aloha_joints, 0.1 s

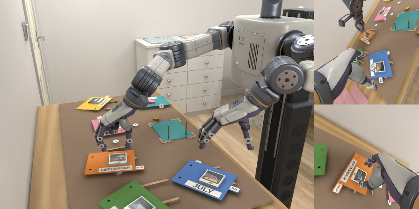R joints 82 -14 -85 43 44 -76 76, 689 133 75, 1 4 -100, 97 -24 0, 57, tips 15 11 124, 24 83 126, 6 83 125, -10 40 66, -22 39 60. L joints 61 93 -58 123 95 -55 -4, 440 350 147, 0 0 -100, -83 56 0, 96, tips 15 12 123, 21 -106 124, 4 -106 125, -13 -107 122, -28 -104 102. Torso joints 671. Base. Camera 815 876 518, -31 -87 -39, -94 34 -2
[1.067, 1.620, -1.015, 2.145, 1.662, -0.954, -0.076, 1.00, 0.015, 0.012, 0.123, 0.021, -0.106, 0.124, 0.004, -0.106, 0.125, -0.013, -0.107, 0.122, -0.028, -0.104, 0.102, 1.428, -0.250, -1.476, 0.749, 0.773, -1.331, 1.325, 0.59, 0.015, 0.011, 0.124, 0.024, 0.083, 0.126, 0.006, 0.083, 0.125, -0.010, 0.040, 0.066, -0.022, 0.039, 0.060, 0.671, 0.000, 0.000, 0.000]

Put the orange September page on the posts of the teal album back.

[1.067, 1.620, -1.014, 2.145, 1.662, -0.954, -0.076, 1.00, 0.015, 0.012, 0.123, 0.021, -0.106, 0.124, 0.004, -0.106, 0.125, -0.013, -0.107, 0.122, -0.028, -0.104, 0.102, 1.420, -0.250, -1.479, 0.749, 0.767, -1.326, 1.330, 0.59, 0.015, 0.011, 0.124, 0.024, 0.082, 0.126, 0.006, 0.083, 0.125, -0.010, 0.040, 0.066, -0.021, 0.039, 0.060, 0.671, 0.000, 0.000, 0.000]
